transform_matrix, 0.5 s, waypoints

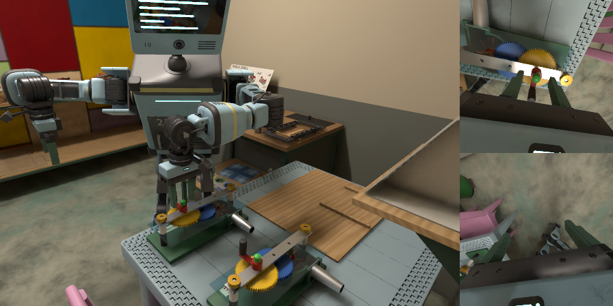R 393 -388 931, 1 0 -100, -81 -58 -1, 110. L 565 33 860, 0 0 -100, 61 -79 0, 50. Base. Camera 1263 96 1308, -91 9 -40, 9 100 2
right matrix: 0.581 -0.814 0.009 0.393 -0.814 -0.581 -0.002 -0.388 0.006 -0.006 -1.000 0.931; gripper: 0.110
left matrix: 0.795 0.607 0.003 0.565 0.607 -0.795 -0.003 0.033 0.000 0.005 -1.000 0.860; gripper: 0.050
base: 0.000 0.000 0.000

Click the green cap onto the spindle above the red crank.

right matrix: 0.584 -0.812 0.002 0.394 -0.812 -0.584 0.001 -0.388 0.001 -0.002 -1.000 0.932
left matrix: 0.795 0.607 0.005 0.545 0.607 -0.795 -0.005 0.042 0.001 0.007 -1.000 0.948
